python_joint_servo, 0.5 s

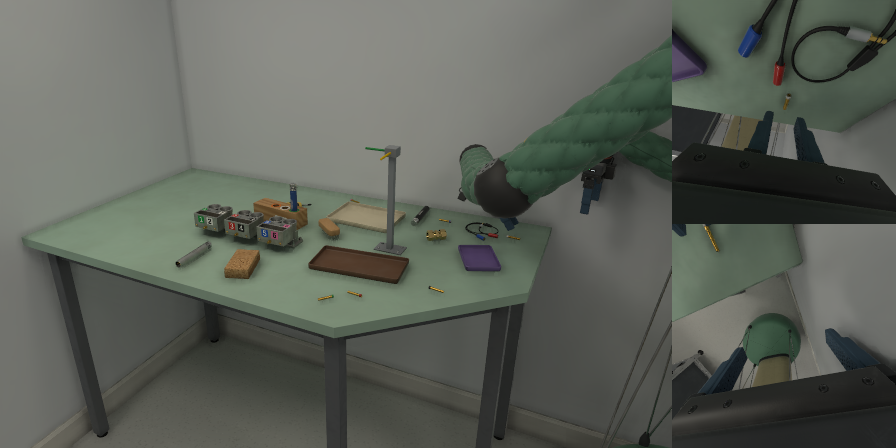R joints -19 4 -8 134 1 -114 9, 395 -204 120, 0 0 -100, 0 -100 0, 110. L joints 46 12 -78 79 80 -96 68, 574 -119 46, -58 -3 -81, 5 -100 0, 30. Torso joints 930. Base. Camera 158 1294 658, 54 -74 -40, -81 -59 -1
right.servo_j([-0.339, 0.070, -0.131, 2.343, 0.023, -1.995, 0.157])
right.gripper.move(0.110)
left.servo_j([0.796, 0.216, -1.369, 1.383, 1.398, -1.677, 1.187])
left.gripper.move(0.030)
torso.move(0.930)
base.move(0.000, 0.000, 0.000)

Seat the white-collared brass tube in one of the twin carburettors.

right.servo_j([-0.341, 0.071, -0.131, 2.342, 0.023, -1.992, 0.157])
left.servo_j([0.801, 0.211, -1.367, 1.367, 1.403, -1.682, 1.177])
torso.move(0.931)
